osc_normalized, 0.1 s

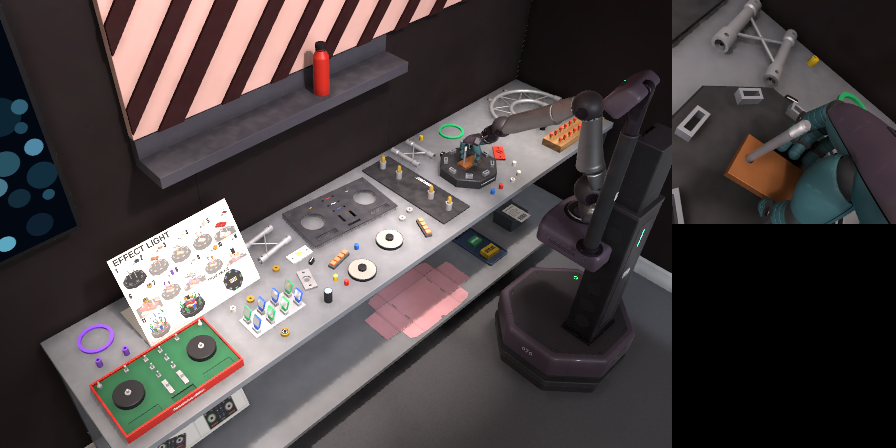R 532 93 65, 1 -1 -100, 100 -5 1, 47, tips 15 16 125, 21 78 126, 4 78 125, -13 78 122, -28 76 110. Base. Camera -687 1864 1588, 56 -49 -67, -66 -75 -1

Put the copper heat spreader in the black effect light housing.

[-0.001, -0.002, 0.132, 0.000, 0.000, 0.000, -0.17, 0.000, 0.007, 0.000, 0.000, -0.009, 0.000, 0.000, -0.009, 0.000, 0.000, 0.000, 0.000, -0.003, 0.007, -0.003, 0.000, 0.000, 0.000]
